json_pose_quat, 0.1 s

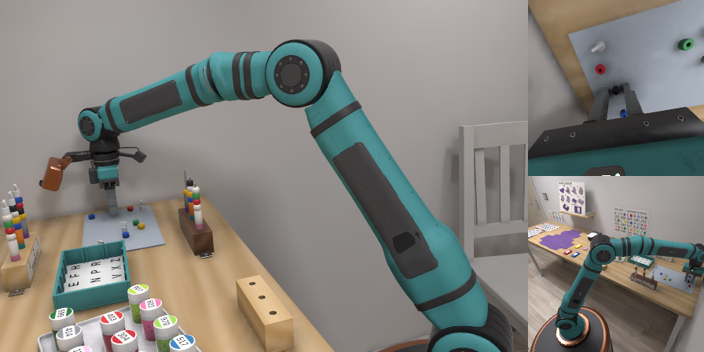R 429 -771 18, 0 0 -100, 32 95 0, 27. Base. Camera 796 363 379, -58 -77 -25, -79 62 -6
{"arm": {"position": [0.429, -0.771, 0.018], "rotation": [0.000, -0.163, -0.987, 0.000], "gripper": 0.027}, "base": [0.000, 0.000, 0.000]}

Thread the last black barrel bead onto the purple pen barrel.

{"arm": {"gripper": 0.000}}
